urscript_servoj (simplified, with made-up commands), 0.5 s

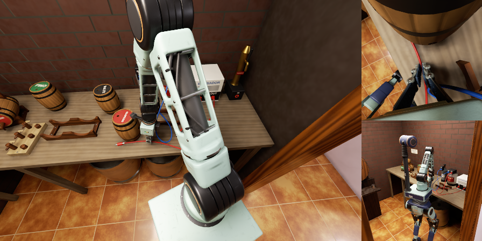R joints -2 34 6 128 20 14 -72, 422 88 27, 8 15 -99, 86 -51 -1, 6. Torso joints 370. Base. Head -26 52. Camera -11 102 700, 56 -27 -78, -44 -90 0
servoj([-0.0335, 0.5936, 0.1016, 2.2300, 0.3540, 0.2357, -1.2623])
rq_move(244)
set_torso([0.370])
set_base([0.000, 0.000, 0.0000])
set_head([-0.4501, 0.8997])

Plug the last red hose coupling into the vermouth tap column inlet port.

servoj([0.2007, 0.4539, 0.1673, 2.4519, 0.3943, 0.1680, -1.3304])
rq_move(255)
set_base([0.000, 0.000, 0.0001])
set_head([-0.4481, 0.8993])
